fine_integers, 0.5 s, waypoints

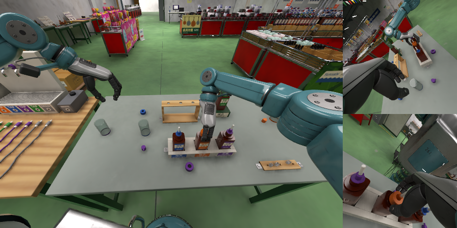R 475 -62 940, -1 0 -100, -100 0 1, 41, tips 15 19 124, 24 74 125, 6 75 126. L 440 310 1093, -1 0 -100, -57 82 0, 26, tips 15 -26 125, 23 -67 125, 6 -67 125. Base. Head 12 45. Camera 157 17 1341, 70 15 -70, 21 -98 0
47480,-6247,94042,22154,-22209,-130,4089,1492,1861,12407,2438,7423,12501,649,7477,12565,44045,30965,109275,9381,-29921,-18,2563,1485,-2637,12480,2335,-6689,12488,614,-6711,12521,0,0,0,2103,7784

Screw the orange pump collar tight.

47501,-6311,94065,22180,-22228,40,2917,1492,2361,12406,2358,6774,12501,647,6833,12521,44047,30969,109262,9383,-29917,-14,2562,1478,-2650,12479,2331,-6684,12490,611,-6695,12482,9,4,1,2102,7784
